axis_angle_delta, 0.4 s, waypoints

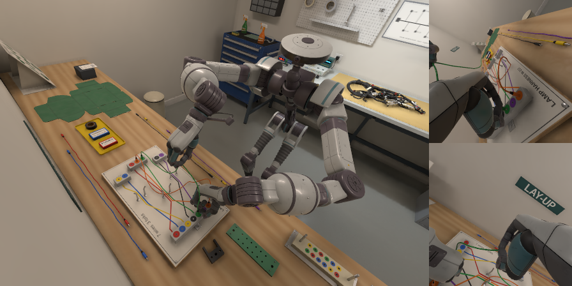R 924 -3 258, 14 0 -99, 99 1 14, 0, tips 24 50 134, 28 64 135, 9 55 78. L 923 106 68, 45 -6 -89, 0 100 -6, 0, tips 22 -49 131, 29 -62 133, 9 -54 84. Base. Camera 1207 352 777, -59 -45 -67, -68 72 11

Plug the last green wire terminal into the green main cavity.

right position: 0.4 0.0 -0.3; rotation: -0.08 -0.91 -0.40 0.6; gripper: 0.1; thumb: 0.5 2.3 -1.5; index: 0.5 -2.0 -1.4; middle: 0.0 0.0 0.0
left position: 0.4 0.2 -1.8; rotation: 0.54 0.83 0.12 0.7; thumb: 0.5 -1.3 -0.5; index: 0.2 1.2 -0.7; middle: 0.0 0.0 -0.1
base: 0.0 0.0 0.0
